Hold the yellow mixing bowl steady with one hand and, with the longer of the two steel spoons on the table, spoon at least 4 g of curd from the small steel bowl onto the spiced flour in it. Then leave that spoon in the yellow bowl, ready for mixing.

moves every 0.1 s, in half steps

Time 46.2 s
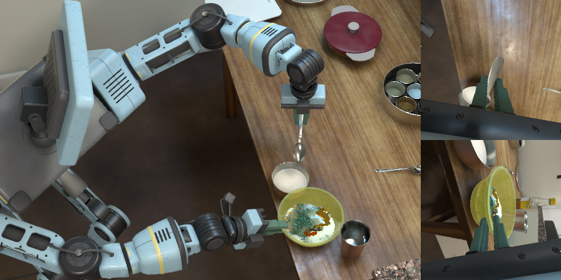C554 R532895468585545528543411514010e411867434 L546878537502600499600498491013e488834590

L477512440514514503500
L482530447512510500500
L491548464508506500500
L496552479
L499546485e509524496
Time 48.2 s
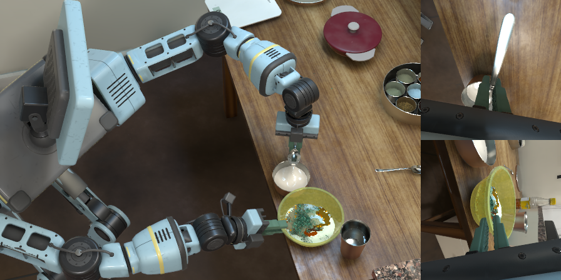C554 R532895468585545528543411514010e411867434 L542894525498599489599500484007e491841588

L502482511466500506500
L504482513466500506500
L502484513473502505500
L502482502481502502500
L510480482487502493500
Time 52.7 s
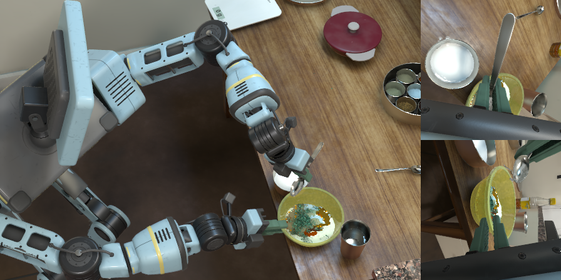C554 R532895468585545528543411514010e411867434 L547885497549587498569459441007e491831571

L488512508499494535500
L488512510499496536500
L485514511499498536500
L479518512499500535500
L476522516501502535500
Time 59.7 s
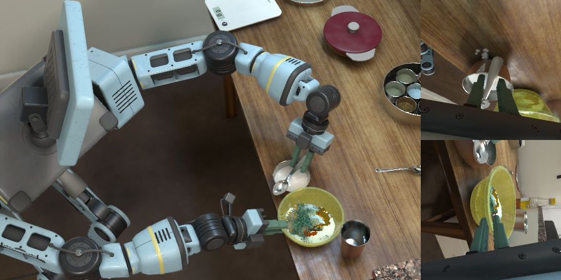C554 R532895468585545528543411514010e411867434 L544899514473590465580500440023e495848578

hold
hold
L502500500500500500495
hold
L500502498500500500495
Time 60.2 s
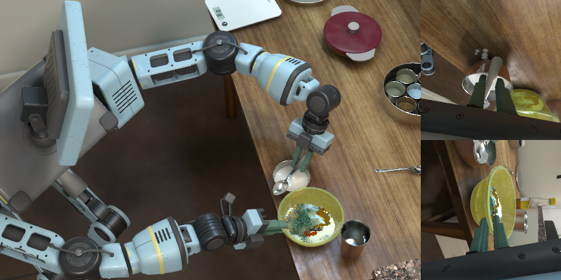C554 R532895468585545528543411514010e411867434 L544899514473590465580500440018e495848578

L500502498500500500495
L500502498500500500495
L500502500500500500496
hold
L500502500500500500496
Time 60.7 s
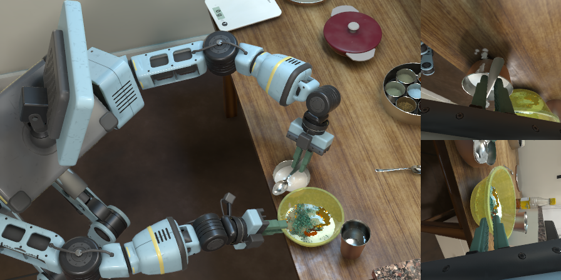C554 R532895468585545528543411514010e411867434 L544899514474590464580500440013e495848578

L500502500500500500505
hold
hold
hold
L500488502502498498492
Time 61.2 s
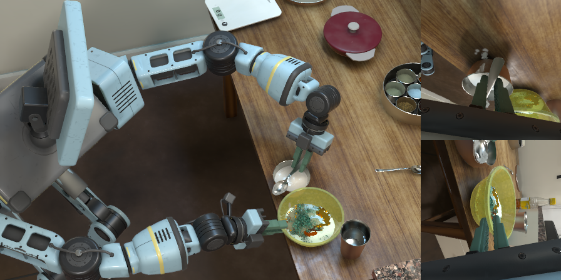C554 R532895468585545528543411514010e411867434 L544899514474590465580500440013e495848578

L500474508505496497500
L506466520512492490500
L512468531521488486500e495480513
L515470536526486483500
L515474536528486483500
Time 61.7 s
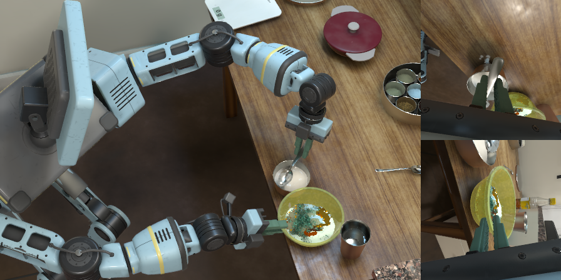C554 R532895468585545528543411514010e411867434 L546891521488597479586499448013e493843582

L512480531528488483500
L509486524530488484500
L503496515529488485500
L498506508527488485500
L496514501523490488500
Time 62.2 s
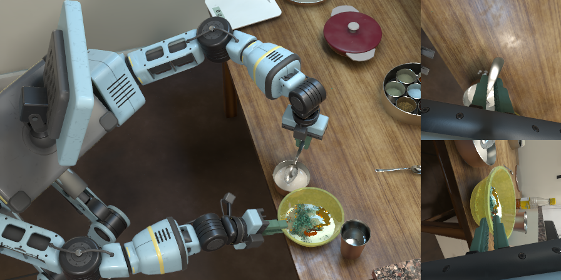C554 R532895468585545528543411514010e411867434 L547889526504600504591498458013e492838581

L495518497516492491500
L495518495509496496500
L497518495
L499516494
L499516494498500502500
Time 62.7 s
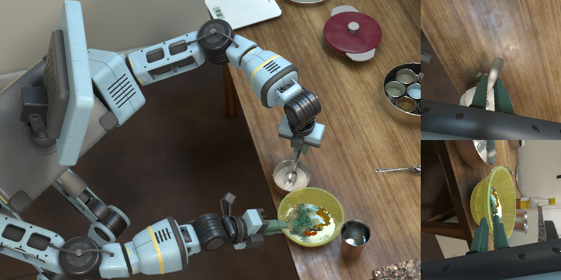C554 R532895468585545528543411514010e411867434 L546894525506599510592498460013e493838579

L497516495
L499516496
L499514496
L499514496
hold
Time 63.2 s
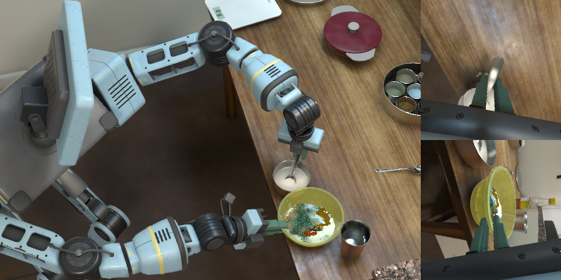C554 R532895468585545528543411514010e411867434 L546897524506599509592498460013e493839578

hold
hold
hold
hold
hold
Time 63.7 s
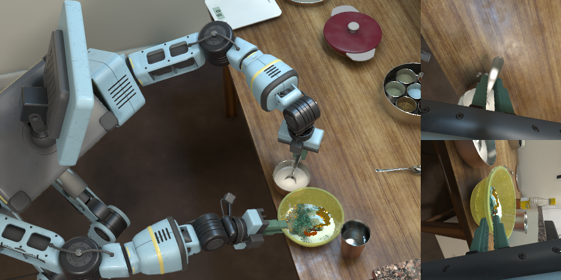C554 R532895468585545528543411514010e411867434 L546898524506599509592498461013e493839578

hold
hold
hold
hold
hold
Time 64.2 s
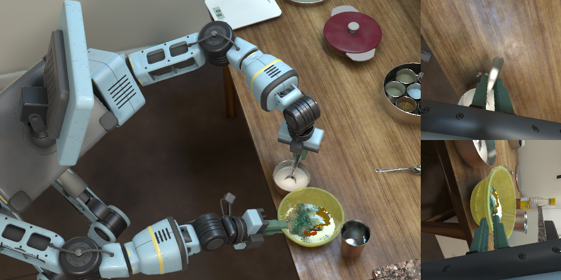C554 R532895468585545528543411514010e411867434 L546898524506599509592499461013e493839578

hold
hold
hold
hold
hold
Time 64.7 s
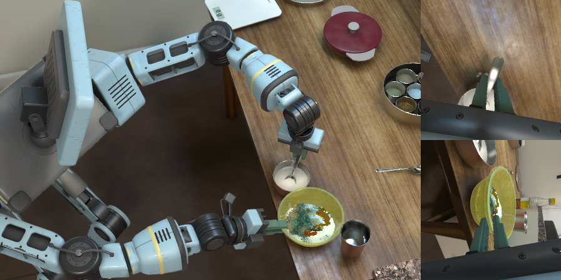C554 R532895468585545528543411514010e411867434 L546898524506599509592499461013e493839578

hold
hold
hold
hold
hold
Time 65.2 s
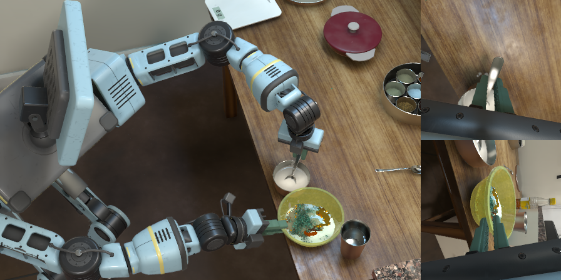C554 R532895468585545528543411514010e411867434 L546898524506599509592499461013e493839578

L502494502487500506500
L505486507473500513500
L506484511467500514500
L504484511467500514500
L504482511469500514500
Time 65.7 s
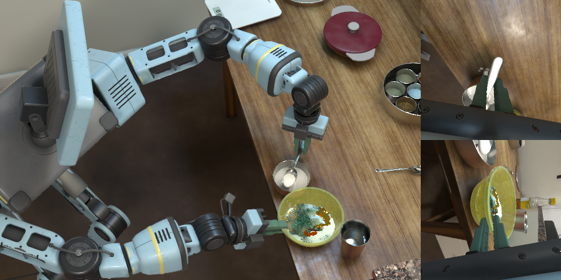C554 R532895468585545528543411514010e411867434 L547894526495599484592499461013e492842585

L506482511471500515500
L504482509475500511500
L504480503482502507500
L508478489486502499500
L516476473487502491500
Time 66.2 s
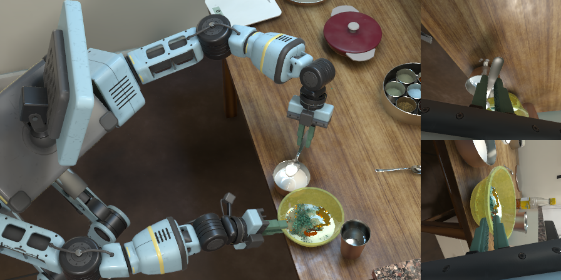C554 R532895468585545528543411514010e411867434 L549888526489593465592496460013e491844589

L524480452490502480500
L529488436496502469500
L524490442503502464500
L517490454507502463500
L512490470509500463500e497494505
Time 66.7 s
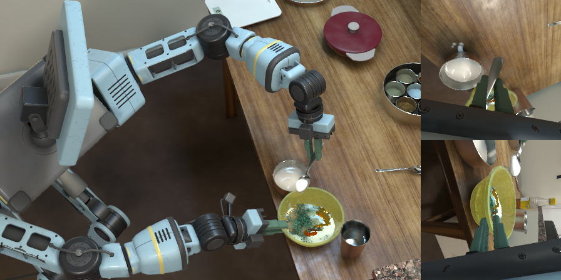C554 R532895468585545528543411514010e411867434 L554884512516593466585470458013e491840586

L507490475511500465500
L504492478513500466500
L502492478513502464500
L500492480513502466500
L498492481513500466500
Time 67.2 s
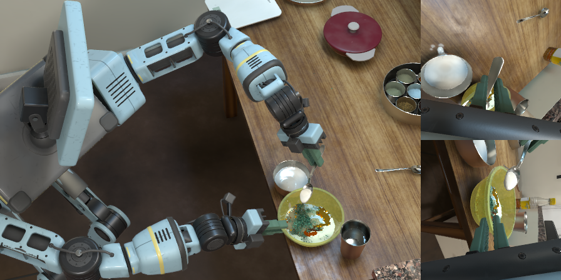C554 R532895468585545528543411514010e411867434 L555882506546586476571449452013e490838586

L496494479513500464500
L494494478515500464500
L494494478515500466500
L494496478513500466500
L492498478513500466500e506502481
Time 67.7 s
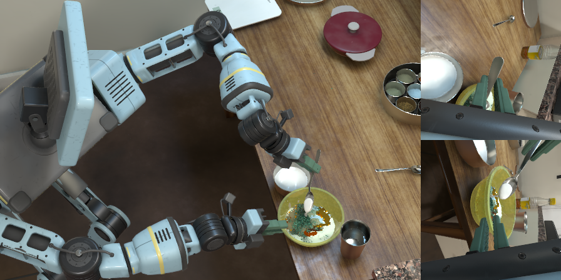C554 R532895468585545528543411514010e411867434 L552881500572568486551435444013e491834582

L490498478513502466500e507502475
L488500477513502464500
L488500477513500466500
L491502482512500472500
L494502487508500481500
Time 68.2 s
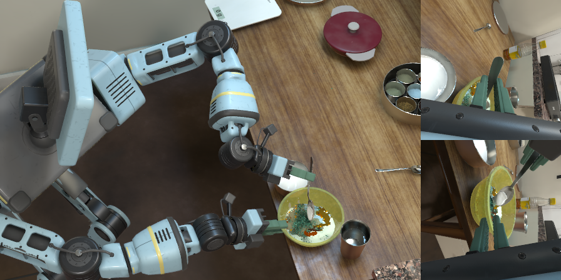C554 R532895468585545528543411514010e411867434 L549881495589546492530430436013e492834574

L497502493504500491500
hold
hold
hold
hold
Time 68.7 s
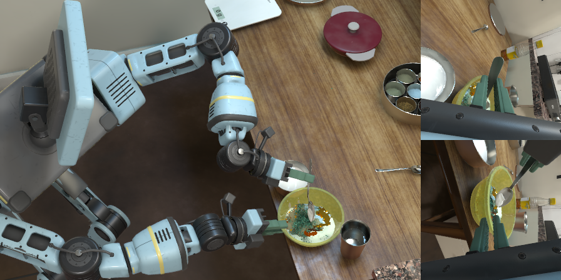C554 R532895468585545528543411514010e411867434 L549881494590544492529429435013e492834572

hold
hold
hold
hold
L500500500
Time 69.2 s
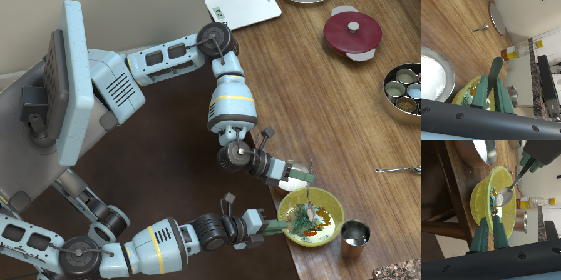C554 R532895468585545528543411514010e411867434 L549881494590544492529429435013e492834572

hold
hold
hold
hold
hold
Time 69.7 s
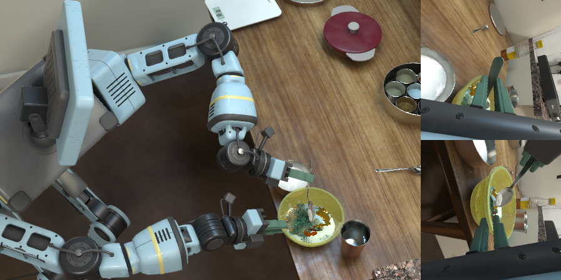C554 R532895468585545528543411514010e411867434 L549881494590544492529429435013e492834572

hold
hold
hold
hold
hold
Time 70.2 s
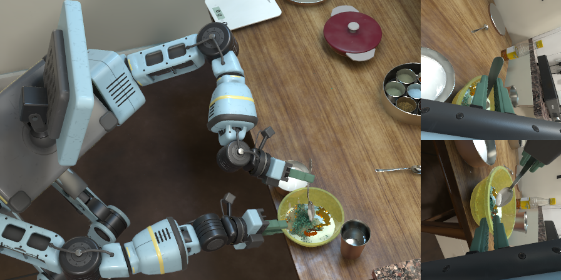C554 R532895468585545528543411514010e411867434 L549881494590544492529429435013e492834572

hold
hold
hold
hold
hold
